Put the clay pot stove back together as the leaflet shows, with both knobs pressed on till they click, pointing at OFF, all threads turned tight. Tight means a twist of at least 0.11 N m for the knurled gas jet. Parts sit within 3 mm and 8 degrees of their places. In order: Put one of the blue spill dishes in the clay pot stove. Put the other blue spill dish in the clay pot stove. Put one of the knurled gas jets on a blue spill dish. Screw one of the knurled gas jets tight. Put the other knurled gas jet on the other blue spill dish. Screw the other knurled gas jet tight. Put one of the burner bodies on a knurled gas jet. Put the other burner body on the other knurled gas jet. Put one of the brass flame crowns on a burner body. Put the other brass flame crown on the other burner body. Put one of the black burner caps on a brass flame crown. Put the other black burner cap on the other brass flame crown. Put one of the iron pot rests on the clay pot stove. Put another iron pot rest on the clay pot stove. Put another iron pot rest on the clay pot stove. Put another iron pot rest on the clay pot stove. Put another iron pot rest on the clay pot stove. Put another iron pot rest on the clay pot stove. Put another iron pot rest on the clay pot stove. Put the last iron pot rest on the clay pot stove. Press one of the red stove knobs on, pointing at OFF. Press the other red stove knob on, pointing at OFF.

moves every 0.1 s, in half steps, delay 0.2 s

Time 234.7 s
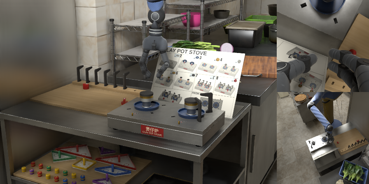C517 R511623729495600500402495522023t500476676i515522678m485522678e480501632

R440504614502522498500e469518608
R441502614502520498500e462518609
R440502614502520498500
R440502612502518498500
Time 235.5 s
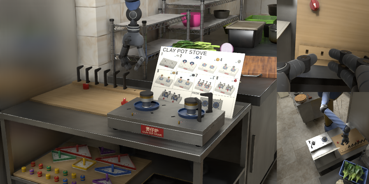C517 R485626781495600502413495550023t500476676i515522678m485522678e462508676

R470512552500506498500
R481514531
R488516514
R493510503502500498500
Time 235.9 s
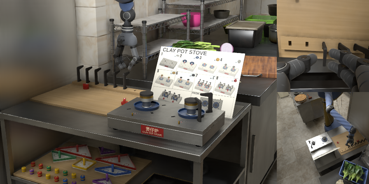C517 R480630792495600502415495553023t500476676i515522678m485522678e453512689

hold
hold
hold
hold
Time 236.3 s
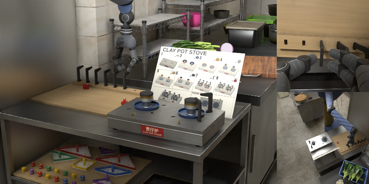C517 R480631792496600503415495553023t500476676i515522678m485522678e452513690

hold
R499496496
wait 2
R497494495
hold
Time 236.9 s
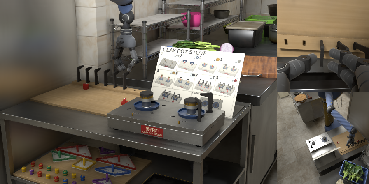C517 R480631792496600503415495553023t500476676i515522678m485522678e453513689

hold
R496512497t500505500i500495500m500494500
R496526497
R496528497
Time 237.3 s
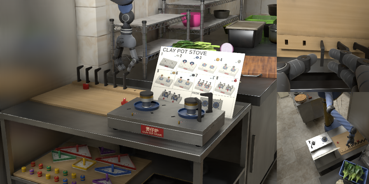C517 R480632792496600503415495553022t500477676i515521678m485521678e452513689

R498518498t500505500i500495500m500494500
Rt500504500i500495500m500494500
R497498495t500504500m500494500
Rt500505500i500495500m500494499
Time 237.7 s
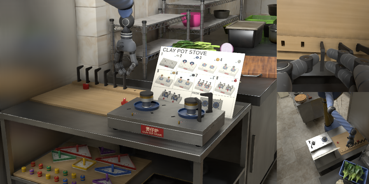C517 R480637792496600502415495553010t500483676i515516678m485515678e451516691

Rt500499500i500495500m500499499
Rt500503499i500498499m500497499
Rt500508496i500495497m500493497
R498494498t500515494i500492496m500489496
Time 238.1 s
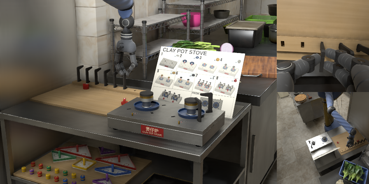C517 R480637792496600503415495553006t500484677i515512679m485512678e451516690

R498480498t500515493i500491496m500488495e488494514
R499466494t500514494i500490496e496486512
R508456475500506500500
R520454452498514500500
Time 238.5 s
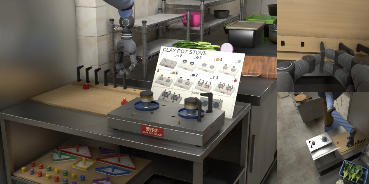C517 R480634792496600503415495553003t500486676i515512678m485511678e452513690

R538458423498528502500
R552468399498542502500
R560476386498552502500
R559478384498560500500
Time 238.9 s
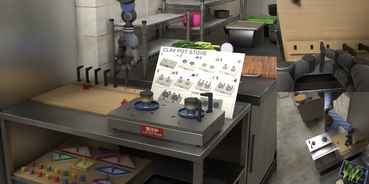C517 R488626777496600503428496569003t500486676i515512678m485510678e464509673

R559478384498566500500e544490404
R559478386498570500500e536486411
R560478386498574500500
R561480384498578500500
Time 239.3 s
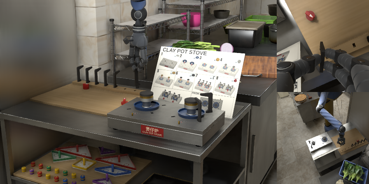C517 R500623756498600503462497592003t500486676i515512678m485510678e475506649

R561480384498578498500
R560478386498578498500
R559480386500578498500
R559480386500578498500
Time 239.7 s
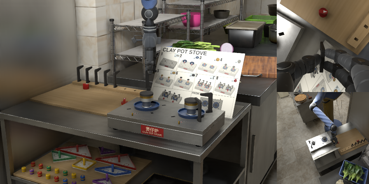C517 R514619731501600503519497598003t500486676i515512678m485511678e481502627

R559480384500574498500
R560478386502570498500
R558480388502564498500
R556484389502558498500
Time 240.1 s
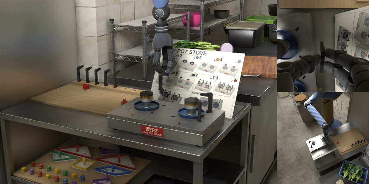C517 R528616706504600502569496572003t500486676i515512678m485510678e482496607

R552490401502548498500
R546496414502538498500
R535506431502528498500e498502473
R525514447500518500500e500510486
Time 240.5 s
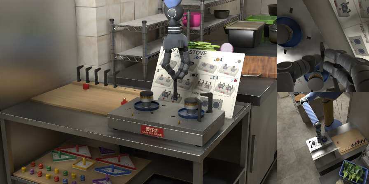C517 R541614682506600502593494536003t500486676i515512678m485511678e482490593

R513518468500510500500
R505518483
R499516492
R498510498
